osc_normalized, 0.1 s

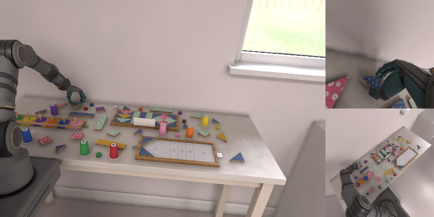R 592 1 29, 0 0 -100, 67 -74 0, 34, tips 12 15 104, 20 62 106, 5 61 105. Base. Camera -437 -468 567, 89 1 -46, 5 -100 7

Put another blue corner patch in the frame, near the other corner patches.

[-0.006, -0.005, 0.110, 0.000, 0.000, 0.000, 0.25, 0.000, 0.000, 0.000, 0.000, 0.000, 0.000, 0.000, 0.000, 0.000, 0.000, 0.000, 0.000]
